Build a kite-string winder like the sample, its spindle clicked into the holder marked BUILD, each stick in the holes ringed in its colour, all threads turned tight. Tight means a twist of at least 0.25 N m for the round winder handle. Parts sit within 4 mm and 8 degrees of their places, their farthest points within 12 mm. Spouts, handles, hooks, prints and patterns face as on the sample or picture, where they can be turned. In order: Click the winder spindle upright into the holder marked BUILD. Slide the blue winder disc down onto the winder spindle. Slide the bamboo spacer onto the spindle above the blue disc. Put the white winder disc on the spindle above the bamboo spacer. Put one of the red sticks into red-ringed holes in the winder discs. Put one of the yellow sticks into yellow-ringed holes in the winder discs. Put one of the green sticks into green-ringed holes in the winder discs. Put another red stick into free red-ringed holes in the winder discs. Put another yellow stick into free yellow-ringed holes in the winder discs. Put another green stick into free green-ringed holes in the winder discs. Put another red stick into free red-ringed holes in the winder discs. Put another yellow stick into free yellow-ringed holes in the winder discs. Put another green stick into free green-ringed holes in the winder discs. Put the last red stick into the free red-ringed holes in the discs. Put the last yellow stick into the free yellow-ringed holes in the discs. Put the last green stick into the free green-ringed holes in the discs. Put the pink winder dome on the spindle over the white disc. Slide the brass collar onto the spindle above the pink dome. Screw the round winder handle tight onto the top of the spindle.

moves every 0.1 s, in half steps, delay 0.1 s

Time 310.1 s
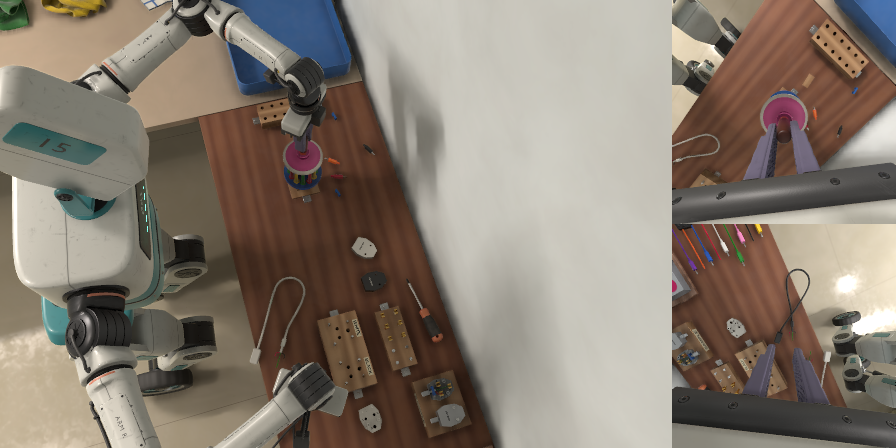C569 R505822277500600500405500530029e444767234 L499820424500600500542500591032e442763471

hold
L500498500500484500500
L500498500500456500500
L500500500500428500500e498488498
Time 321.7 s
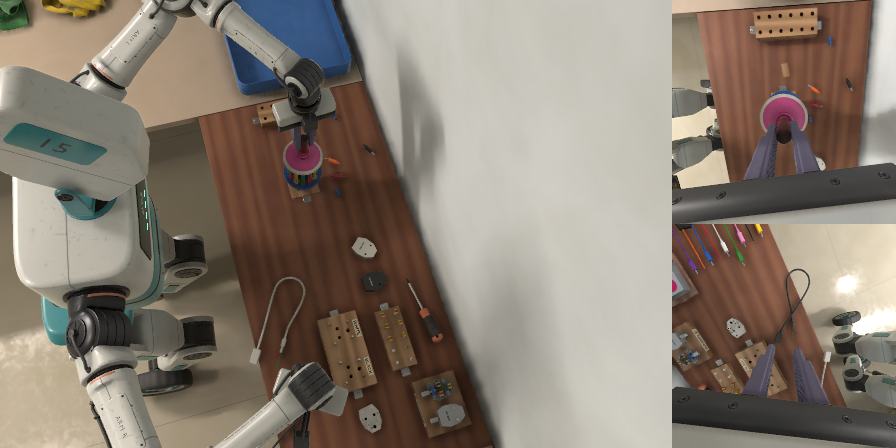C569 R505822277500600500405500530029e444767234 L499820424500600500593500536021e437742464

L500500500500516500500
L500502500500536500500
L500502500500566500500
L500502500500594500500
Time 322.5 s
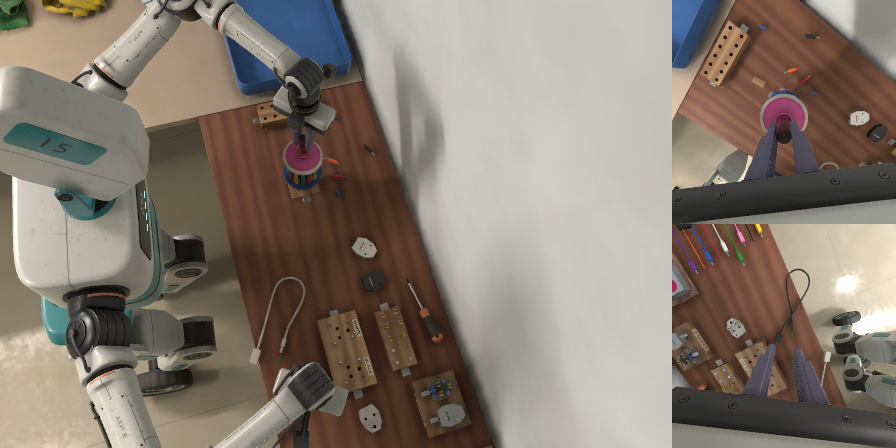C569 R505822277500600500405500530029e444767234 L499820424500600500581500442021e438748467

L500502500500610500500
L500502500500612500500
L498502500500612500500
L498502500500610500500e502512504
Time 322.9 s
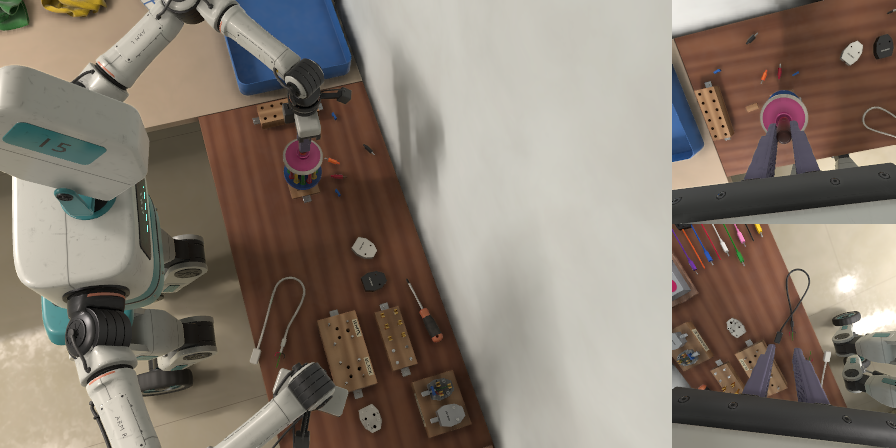C569 R505822277500600500405500530029e444767234 L499820424500600500511500401021e439751469

L500502500500610502500
L500502500500610502500
L498502502500612500500
L498502502500612500500
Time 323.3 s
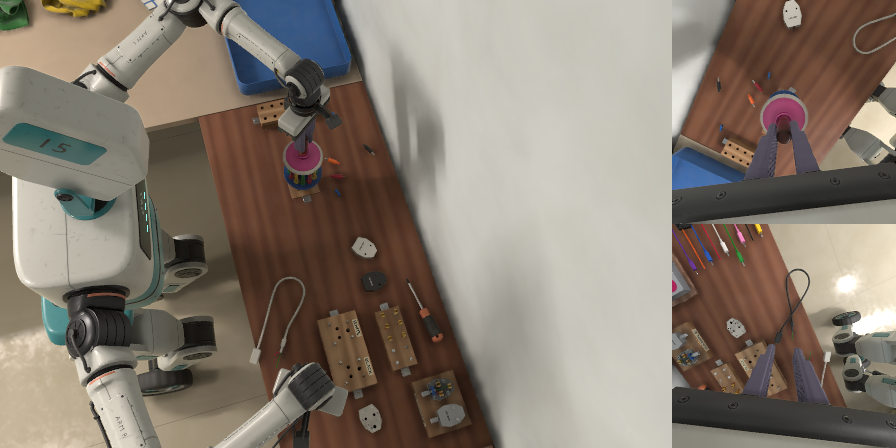C569 R505822277500600500405500530029e444767234 L499821424500600500427500432021e440756470

L500502502500610502500e502510502
L500500502500610500500
L498500500500612500500
L500500502500612500500
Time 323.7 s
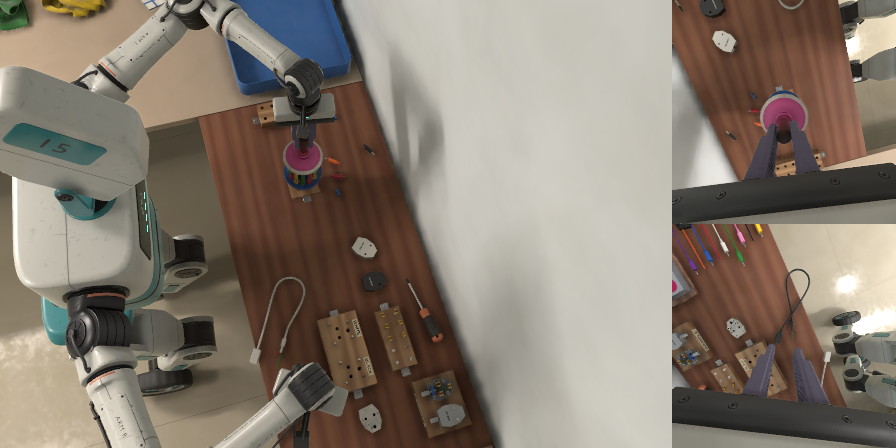C569 R505822277500600500405500530029e444767234 L499821424500600500400500498021e440757470

L500500502500610500500
L500500500500610500500e502506500
L500500500500610500500
L500500500500610500500
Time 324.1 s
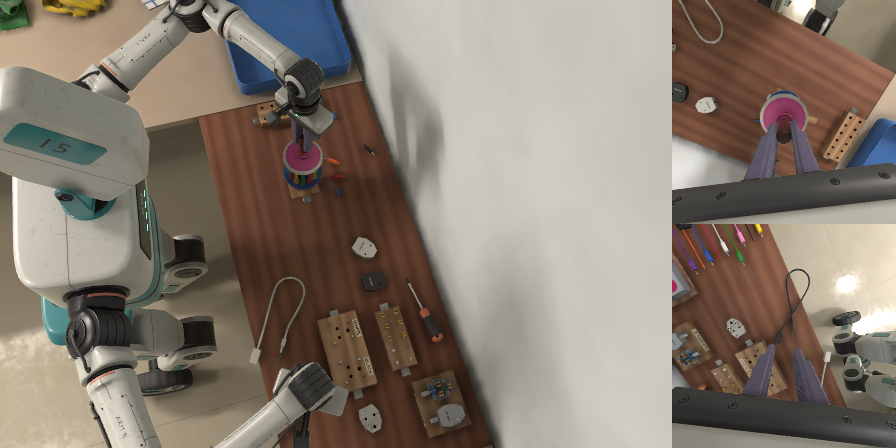C569 R505822277500600500405500530029e444767234 L499821424500600500439500579021e441761471

L500500502500612500500
L500500500500612500500
L500500500500610500500e502504500
L500500500500602500500
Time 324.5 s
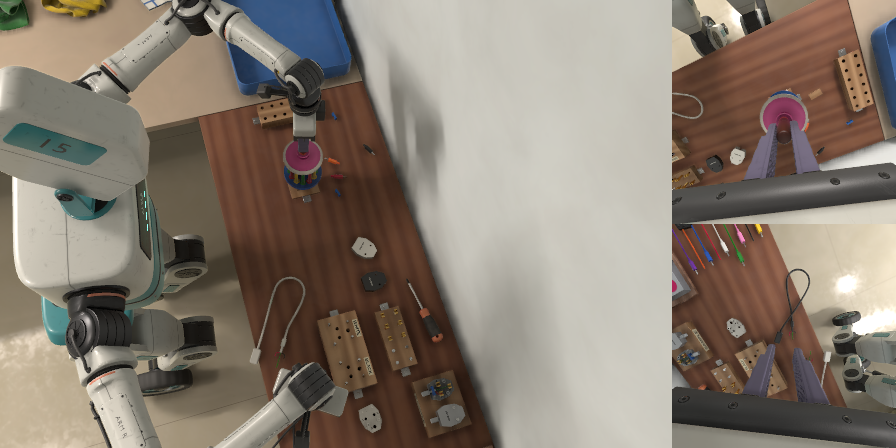C569 R505822277500600500405500530029e444767234 L499821424500600500518500598021e441763471

L500500500500564500500
hold
hold
hold
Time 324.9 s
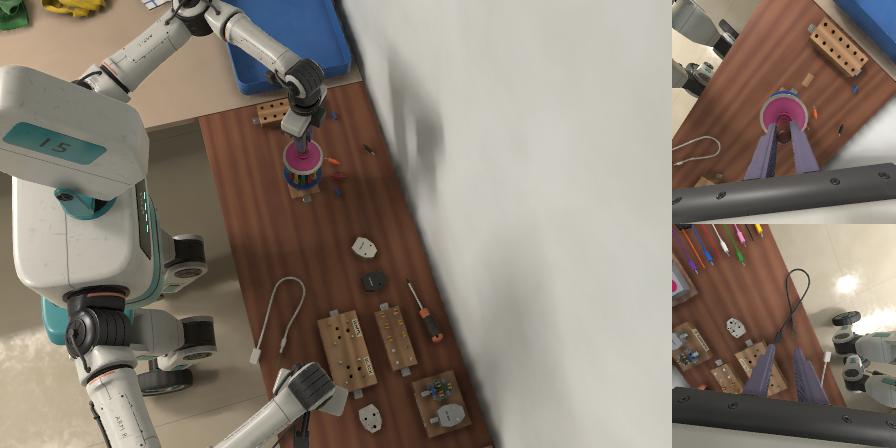C569 R505822277500600500405500530029e444767234 L499821424500600500544500590021e442763471

L500500500500500500511
hold
hold
hold
L500500500500484500500
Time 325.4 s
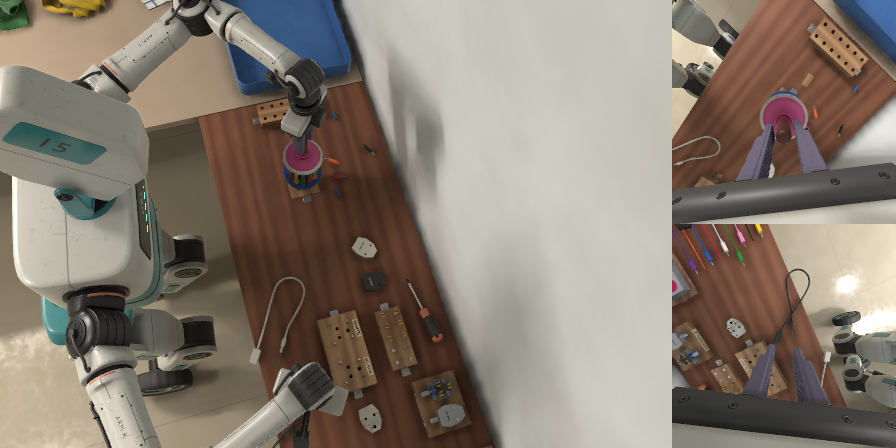C569 R505822277500600500405500530029e444767234 L499821424500600500545500590032e442763471

L500500500500454500500
L500500500500426500500
L500500500500404500500
L500500500500394500500e494484500
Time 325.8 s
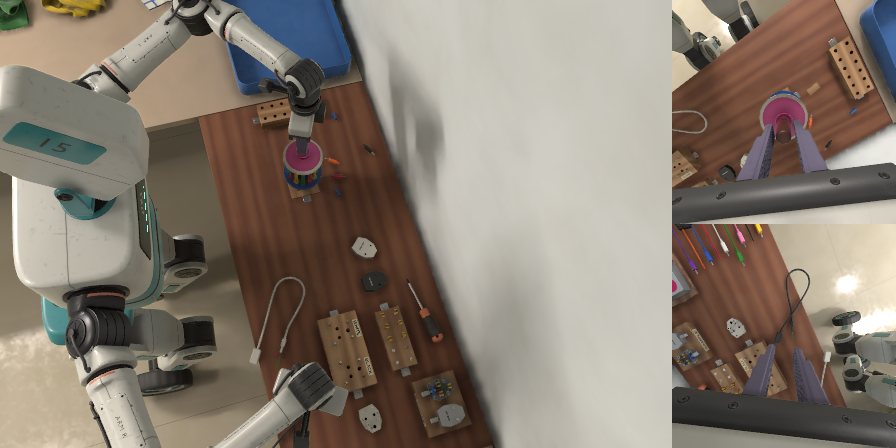C569 R505822277500600500405500530029e444767234 L499821424500600500495500600032e442763471

L500500500500390500500
L500500500500388500500
L500500500500388500500
L500500500500390500500
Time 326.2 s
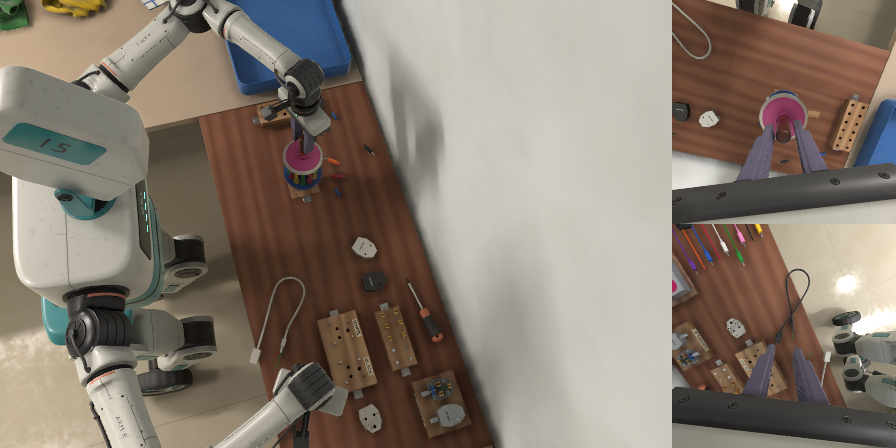C569 R505822277500600500405500530029e444767234 L499821424500600500423500564032e441760471

L500500500500390500500
L500500500500390500500e496484498
L500500500500388500500
L500498500500388500500
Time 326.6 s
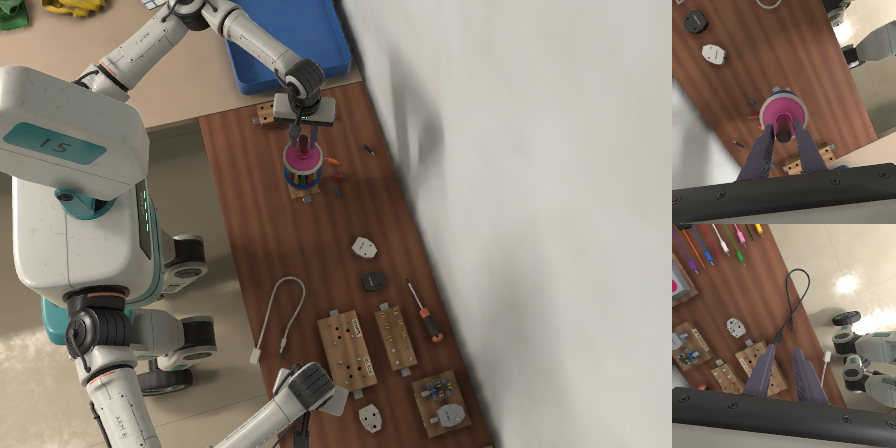C569 R505822277500600500405500530029e444767234 L499821424500600500400500496032e440758470

L500500500500390500500
L500500500500390500500e494484498
L500500500500390500500
L500500500500388500500
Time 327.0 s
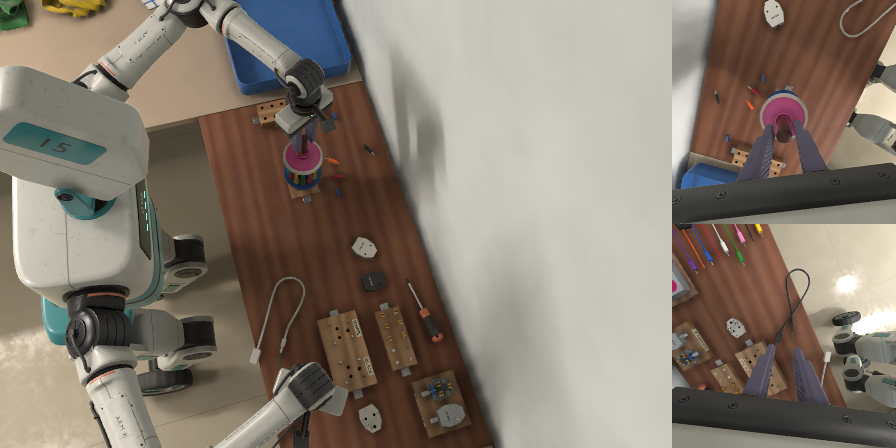C569 R505822277500600500405500530029e444767234 L499821424500600500436500423032e440755470

L498500500500388500500
L500500500500390500500e494480494
L500500500500390500500
L500500500500390500500
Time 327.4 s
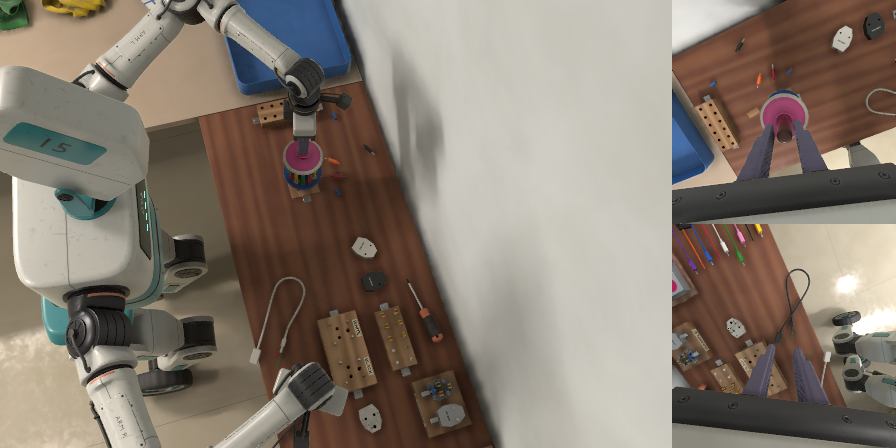C569 R505822277500600500405500530029e444767234 L499821424500600499524500403032e438751469

L500500500500390500500
L500498500502388500500
L500500498502388500500
L500500498500390500500e497478490
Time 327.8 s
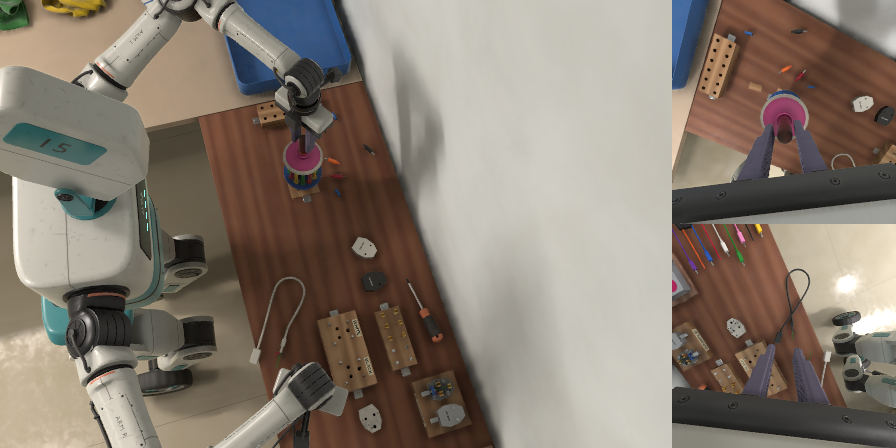C569 R505822277500600500405500530029e444767234 L499821424500600500588500453032e438748467

L500500500500390500500
L500500500500398500500
L500500500500412500500
L500500500500440500500
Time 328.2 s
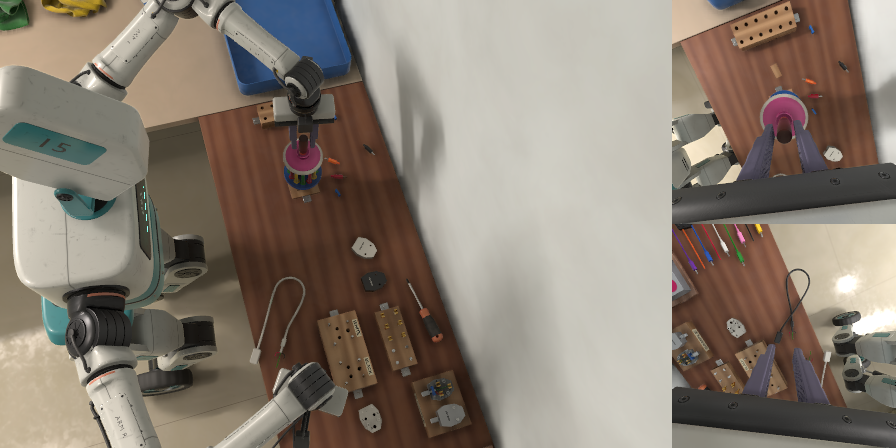C569 R505822277500600500405500530029e444767234 L499821424500600500597500526032e437744465

L500500502500474500500
hold
L500500500
L500500500500500500468
hold
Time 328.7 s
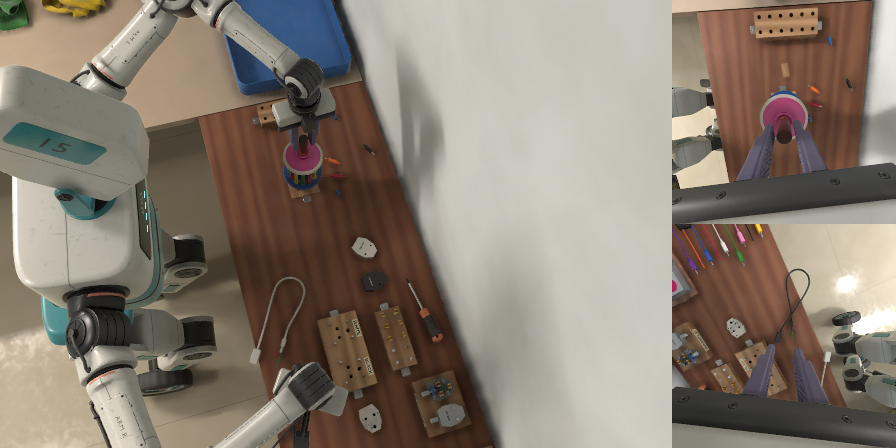C569 R505822277500600500405500530029e444767234 L499821424500600500593500537032e437743465

L500500500
hold
hold
hold
L500500500500510500500
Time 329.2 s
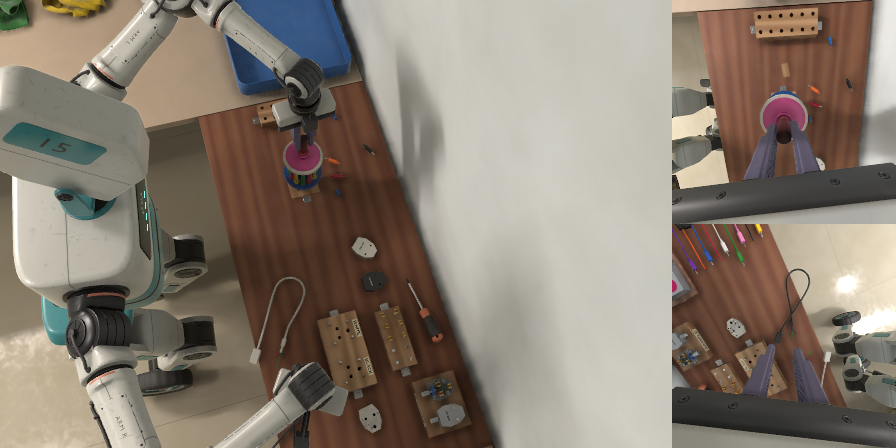C569 R505822277500600500405500530029e444767234 L499821424500600500593500537021e437743465

L500502500500524500500
L500502500500550500500
L500502500500582500500e502512506
L500502500500602500500
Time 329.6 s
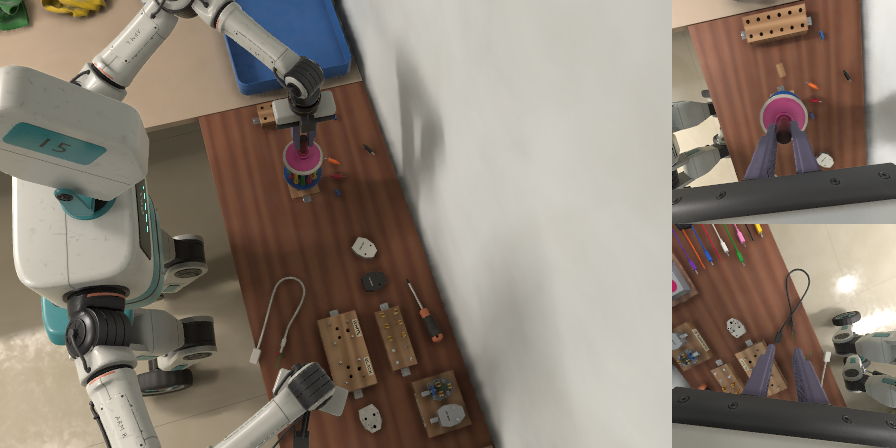C569 R505822277500600500405500530029e444767234 L499821424500600500600500510021e437745466

L500502500500610500500
L500502500500612500500
L498502500500610500500
L498502500500610500500e504514506
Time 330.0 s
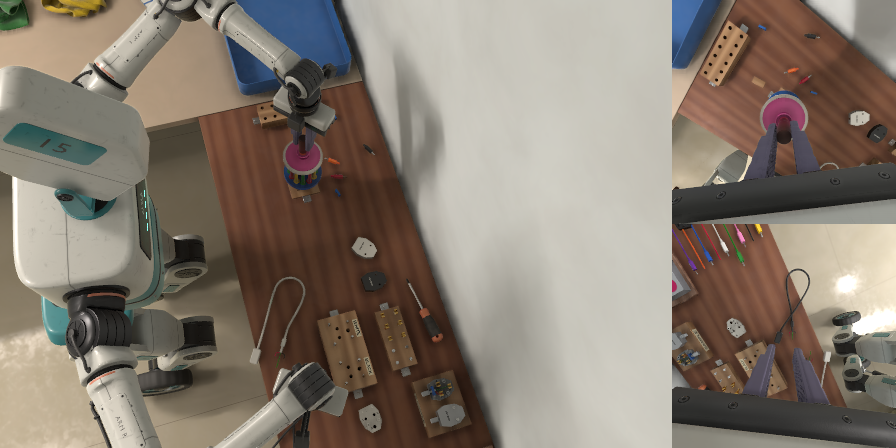C569 R505822277500600500405500530029e444767234 L499821424500600500575500434021e438750468

L498502500500612500500
L498502500500612500500
L498502500500610502500
L498502500500610502500
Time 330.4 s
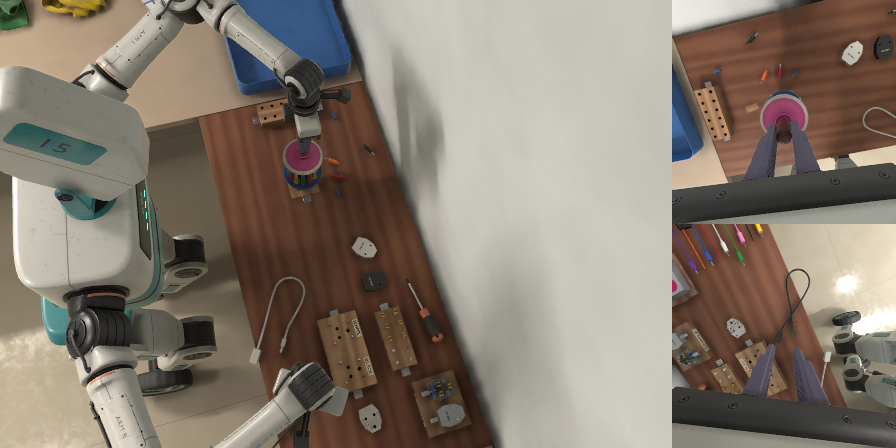C569 R505822277500600500405500530029e444767234 L499821424500600500501500400021e439753469

L498502500500612500500e502512504
L498502502500612500500
L498502502500610500500
L498502502500610500500
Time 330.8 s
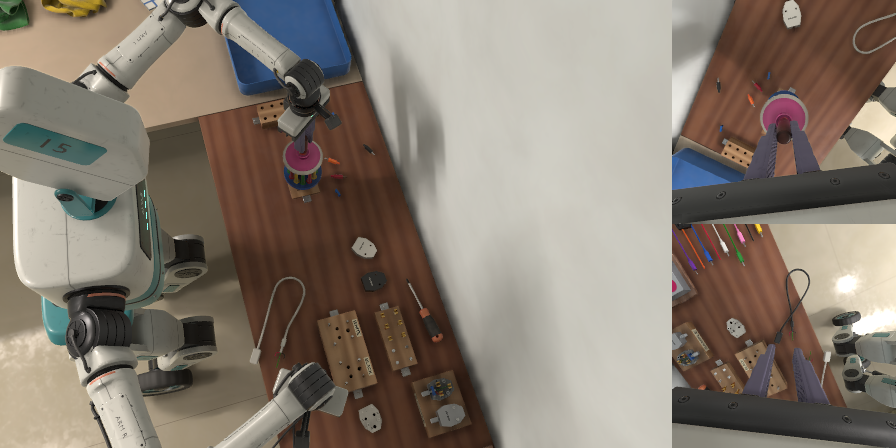C569 R505822277500600500405500530029e444767234 L499821424500600500427500432021e440756470

L498502502500610500500e504510502
L500502502500610500500
L500502502500612500500
L500500502500612500500
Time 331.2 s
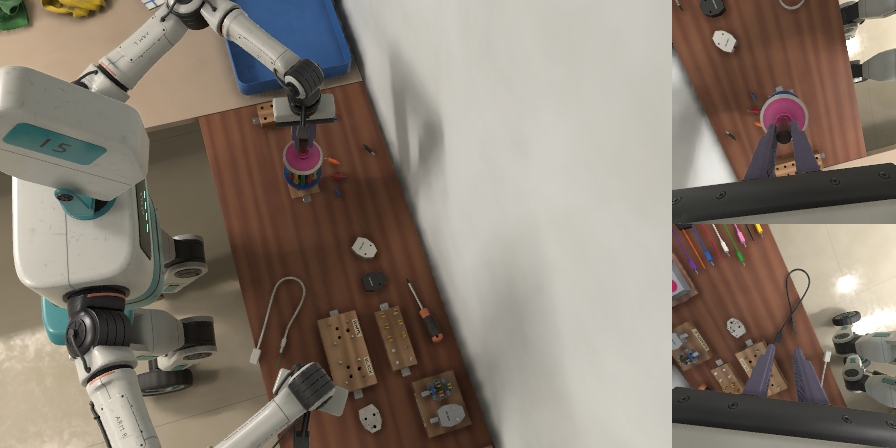C569 R505822277500600500405500530029e444767234 L499821424500600500400500508021e440759471

L500500502500610500500
L500500502500610500500e502506500
L500500502500610500500
L500500502500612500500
